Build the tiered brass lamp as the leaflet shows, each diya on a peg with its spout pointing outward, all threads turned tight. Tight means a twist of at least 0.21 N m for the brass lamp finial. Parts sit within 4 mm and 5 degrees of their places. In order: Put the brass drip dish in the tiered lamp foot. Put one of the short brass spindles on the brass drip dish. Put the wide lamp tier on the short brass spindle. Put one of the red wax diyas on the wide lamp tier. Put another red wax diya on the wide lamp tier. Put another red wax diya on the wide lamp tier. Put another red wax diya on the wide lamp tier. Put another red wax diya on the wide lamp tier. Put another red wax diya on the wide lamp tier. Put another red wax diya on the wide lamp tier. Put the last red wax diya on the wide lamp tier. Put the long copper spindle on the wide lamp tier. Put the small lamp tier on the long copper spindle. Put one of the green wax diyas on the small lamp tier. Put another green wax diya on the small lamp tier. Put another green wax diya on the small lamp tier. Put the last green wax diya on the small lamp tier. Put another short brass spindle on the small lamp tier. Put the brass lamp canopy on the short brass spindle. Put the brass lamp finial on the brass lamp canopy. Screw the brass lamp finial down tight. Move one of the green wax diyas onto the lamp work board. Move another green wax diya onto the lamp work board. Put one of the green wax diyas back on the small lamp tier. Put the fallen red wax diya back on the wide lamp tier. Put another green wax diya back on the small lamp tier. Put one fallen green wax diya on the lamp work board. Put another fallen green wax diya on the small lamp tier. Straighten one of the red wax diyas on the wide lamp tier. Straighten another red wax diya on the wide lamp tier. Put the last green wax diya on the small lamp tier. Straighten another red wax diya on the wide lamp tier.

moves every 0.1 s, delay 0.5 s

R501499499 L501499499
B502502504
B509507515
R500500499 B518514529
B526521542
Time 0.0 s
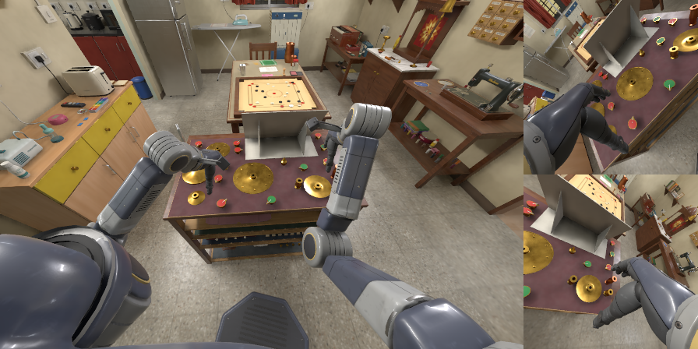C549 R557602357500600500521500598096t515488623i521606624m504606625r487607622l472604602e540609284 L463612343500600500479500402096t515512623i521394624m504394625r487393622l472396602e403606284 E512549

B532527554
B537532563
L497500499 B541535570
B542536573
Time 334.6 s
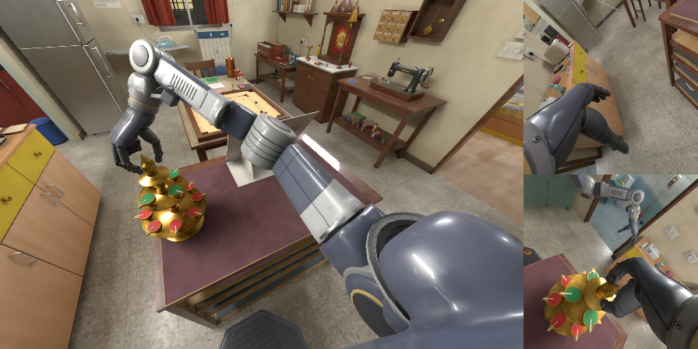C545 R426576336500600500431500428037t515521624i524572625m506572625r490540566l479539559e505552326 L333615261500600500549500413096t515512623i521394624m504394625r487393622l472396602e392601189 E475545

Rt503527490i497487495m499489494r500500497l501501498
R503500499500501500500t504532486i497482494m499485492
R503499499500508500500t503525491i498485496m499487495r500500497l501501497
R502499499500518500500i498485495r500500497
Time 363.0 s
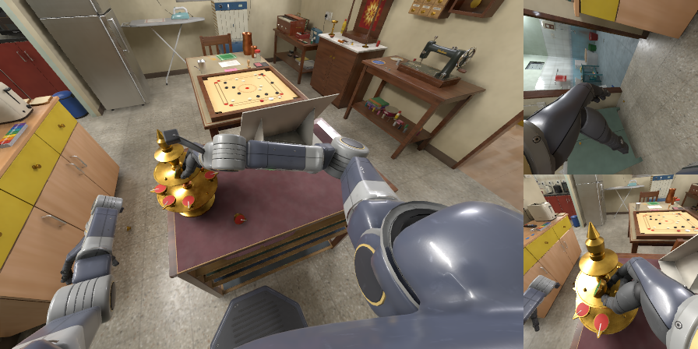C550 R444597335437577488482500598008t515529624i516560626m507545565r490543557l478541552e555580330 L357669284521577439594500533096t515512623i521394624m504394625r487393622l472396602e408614256 E480550

R501500499t499497502i499503502m500499510r500498509l501498507
Rt499499502i499502502
Rt499501502i499501502
Rt500504500i501496500l500500502
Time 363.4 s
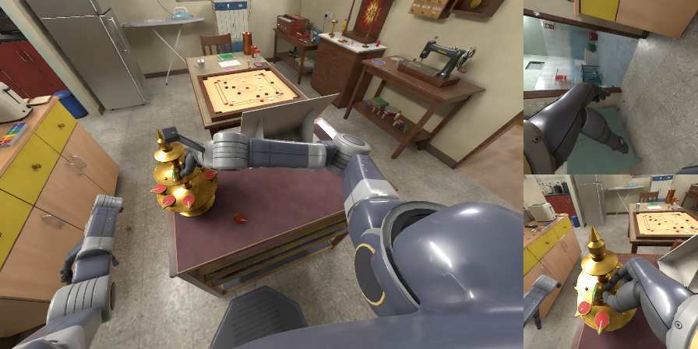C550 R445595333437577488482500598000t516536623i517553624m507545565r490543557l478541552e556578331 L357669284521577439594500533096t515512623i521394624m504394625r487393622l472396602e408614256 E480550

Rt500506500
Rt500506500i500497500
hold
Rt500505498i500494498m500500499
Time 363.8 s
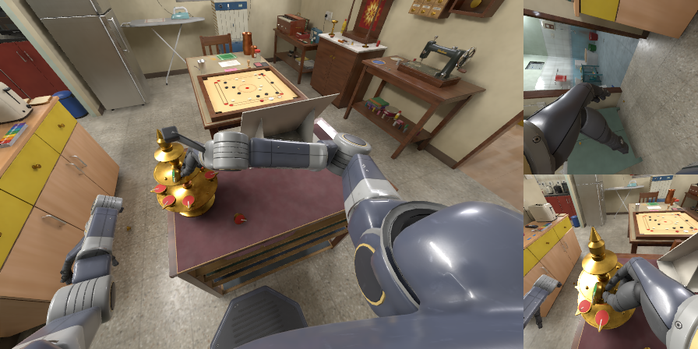C550 R445594333437577488482500598000t515535624i516554625m507543572r490541564l479539557e556578331 L357669284521577439594500533096t515512623i521394624m504394625r487393622l472396602e408614256 E480550

Rt501509497i502490497m500500497r500500497l500500498
Rt501504498i501496499l500500497
Rt500504499i500499500m500500497l500500498
Rt500505498i500498499m500500499
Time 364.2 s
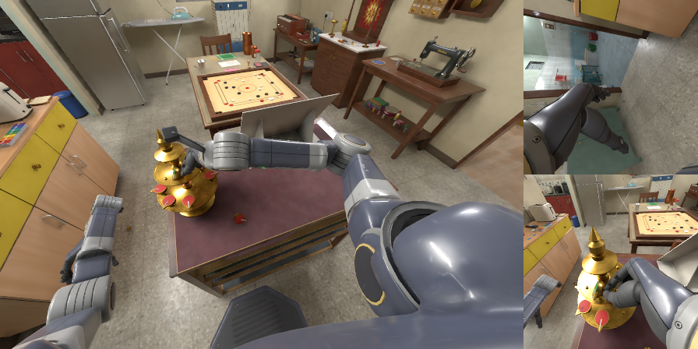C550 R445594333437577488482500598000t515540625i517552626m507544575r490541566l479539559e556578331 L357669284521577439594500533096t515512623i521394624m504394625r487393622l472396602e408614256 E480550

Rt500506498i500496499m500500499r500500499
Rt501505498i501497499m500500499l500501499
Rt500504499i500499500m499500500r500501500l501500500
Rt501506498i501496498m500500499r500500499
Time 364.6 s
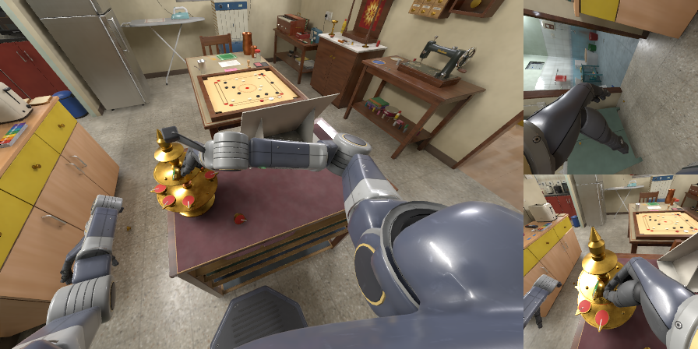C550 R445594333437577488482500598000t515539625i517550625m507544572r490541564l479539558e556578331 L357669284521577439594500533096t515512623i521394624m504394625r487393622l472396602e408614256 E480550

R504494500i501496498m500500499r500500499l501500499
R510485500m500500498
R509486500i501496499r500500499
Rt500504499r500501499
hold
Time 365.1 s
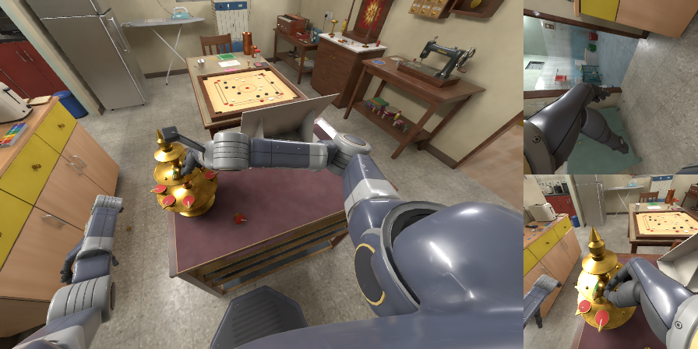C550 R445594333437577488482500598000t515540624i517551626m506544570r490541563l478540556e556578331 L357669284521577439594500533096t515512623i521394624m504394625r487393622l472396602e408614256 E480550

R501499499
R504493499501499499500t500502499i500498499
R510485498501497498500t501500499i500501500m500500503r500500502l500500502
R510484496502494495500t500490500i498511500m500500505l500499503
